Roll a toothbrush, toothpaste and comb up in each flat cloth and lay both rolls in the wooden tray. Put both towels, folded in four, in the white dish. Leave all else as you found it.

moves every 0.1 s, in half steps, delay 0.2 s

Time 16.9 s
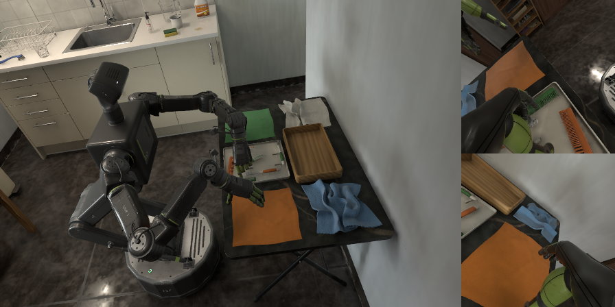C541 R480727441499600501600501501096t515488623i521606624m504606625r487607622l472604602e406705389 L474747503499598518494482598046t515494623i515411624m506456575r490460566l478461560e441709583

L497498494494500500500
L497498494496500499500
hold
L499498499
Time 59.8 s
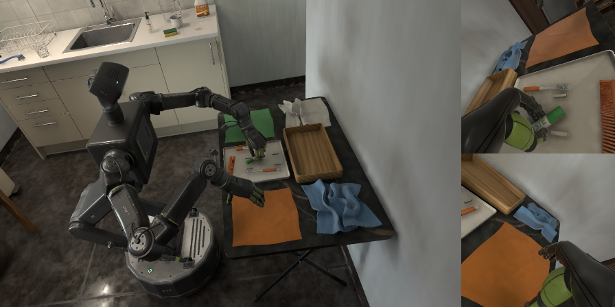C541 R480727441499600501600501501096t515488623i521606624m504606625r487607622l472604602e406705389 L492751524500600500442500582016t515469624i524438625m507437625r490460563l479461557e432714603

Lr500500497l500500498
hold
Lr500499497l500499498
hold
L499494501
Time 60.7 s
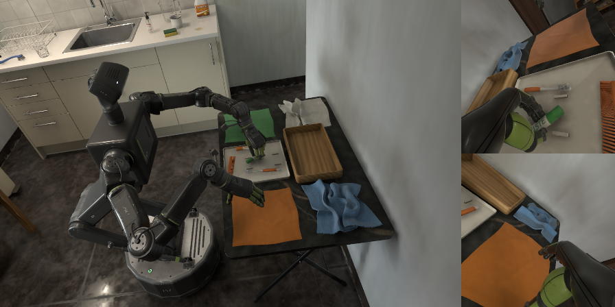C541 R480727441499600501600501501096t515488623i521606624m504606625r487607622l472604602e406705389 L492749524500600500442500582007t516463622i523441624m506441624r490459557l478459551e432712603

L499478504t500498500i500501500m500501499r499498499
L498474511500496500500t499506503i501499502m501501502r500501510l501502509
L495470520500490500500t499504503i501499502r500502510
L492468531500486500500t499503503i501501502m501501502
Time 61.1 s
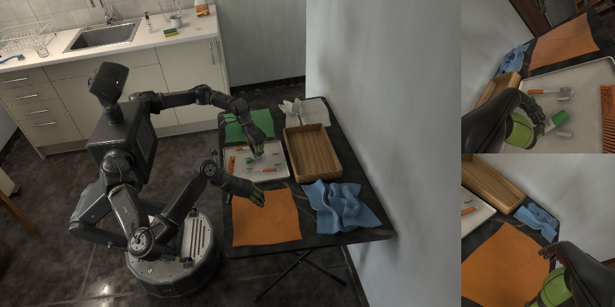C541 R480727441499600501600501501096t515488623i521606624m504606625r487607622l472604602e406705389 L492745525500600500441500581001t516460622i523443624m506443623r490458558l479459552e433710604

L487466543500484500500t500498501i500505500m500505500l500500502
L488472541500488500500t500496500i500506500m500505500
L494486521500494500500t500494500i500506499m500505500
hold
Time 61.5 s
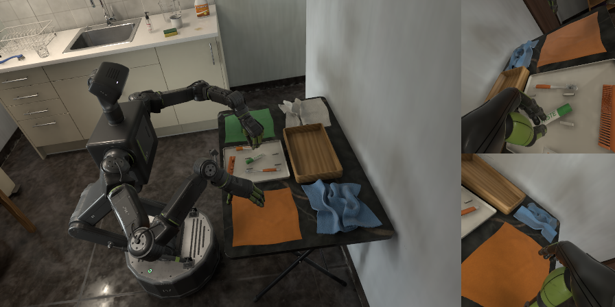C541 R480727441499600501600501501096t515488623i521606624m504606625r487607622l472604602e406705389 L490738533500600500433500575000t515462624i524446626m507447625r490460566l479461560e429707610

L497500500500500500500t500496499i499503499m500503499
Lt501492497i499504499m499504498r500500497l500500498
L499498501t500496498i499503499m499503498l500500497
Lr500500497
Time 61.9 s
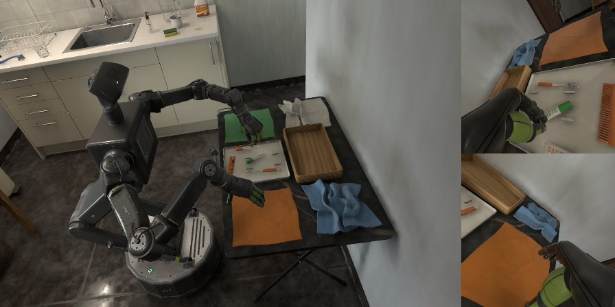C541 R480727441499600501600501501096t515488623i521606624m504606625r487607622l472604602e406705389 L490738534500600500433500574000t515459624i524449625m507449625r490460566l479461559e429707611

Lt500496499m500502499r500500498
L498502493500502500500t500498499i500499500m500499500
L501508482499506499500t500506500i502490501m500491500r500500501l501500501
L501512476499508499500t500514500i500489500m500488500r500500502l500500502
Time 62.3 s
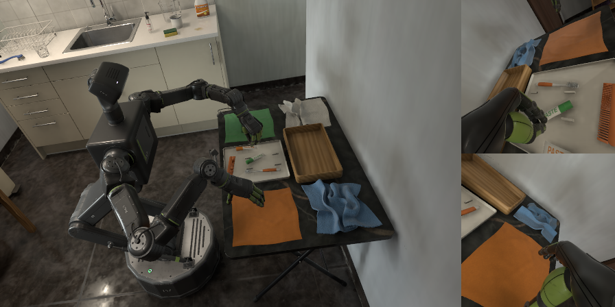C541 R480727441499600501600501501096t515488623i521606624m504606625r487607622l472604602e406705389 L490738533500600500433500574000t515459624i524450625m506450625r490460562l479461557e429707610

L501512476499508499500t500515500i500490499m500484500
L502512477499508499500i499489500r500500502l500500502
L501512479499508499500t500505500r500500502
L499512483499508499500
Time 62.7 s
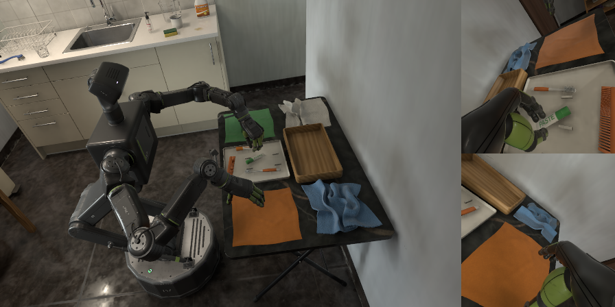C541 R480727441499600501600501501096t515488623i521606624m504606625r487607622l472604602e406705389 L491741528501600499438501578022t515473624i524438625m506434625r490460564l478461559e431709607

L500512489499508499500
L498512490497508497500
L498512493497508497500
L500512497499506499500
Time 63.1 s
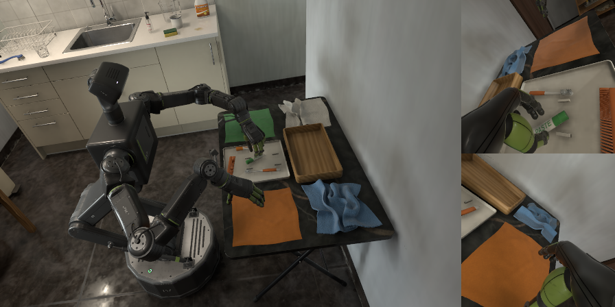C541 R480727441499600501600501501096t515488623i521606624m504606625r487607622l472604602e406705389 L491745524502600498443503582028t515474624i524432626m506432625r490460566l479461560e432711605

L500512500
L499512501
L497512500
L497512500
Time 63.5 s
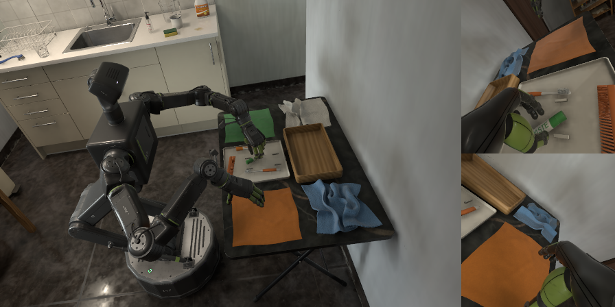C541 R480727441499600501600501501096t515488623i521606624m504606625r487607622l472604602e406705389 L491748524502600497445504584028t515475624i524432626m506432625r490460566l479461560e432713604

L499514501
L499514501
L499514501
L499508501
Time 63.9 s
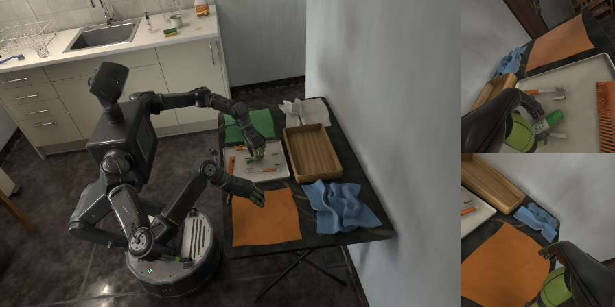C541 R480727441499600501600501501096t515488623i521606624m504606625r487607622l472604602e406705389 L491751523502600497445504584027t515474624i524432626m506432625r490460566l479461560e431715604

hold
hold
L496492502
L493480499
L487480493500500500500t501500501
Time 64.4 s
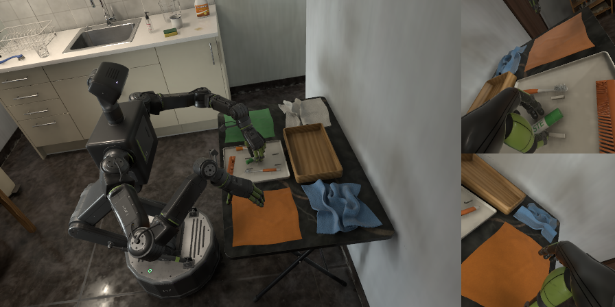C541 R480727441499600501600501501096t515488623i521606624m504606625r487607622l472604602e406705389 L491751523502600497445504584027t515474624i524432626m506432625r490460566l479461560e431715604

L480490489501500501500
L477496487
L478498488
L487502493501500501500t500500499
